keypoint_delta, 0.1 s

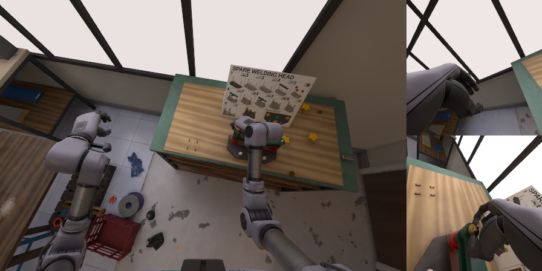R 179 715 296, 0 100 0, -55 0 83, 12, tips 16 27 108, 22 64 109, 5 45 63, -12 43 55, -28 40 50. L -379 541 254, -7 94 34, 18 34 -92, 27, tips 15 -26 125, 22 -68 126, 5 -67 125, -11 -40 66, -27 -38 59. Base. Head 0 69. Camera 854, 0 93 36, 100 0 0

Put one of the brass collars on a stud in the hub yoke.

R500500500493500510507500490t500502499i500498499m500500500r500500500l500500500 L500500500501502495499499504t500500500i500500500m500500500r500500500l500500500 B500500500
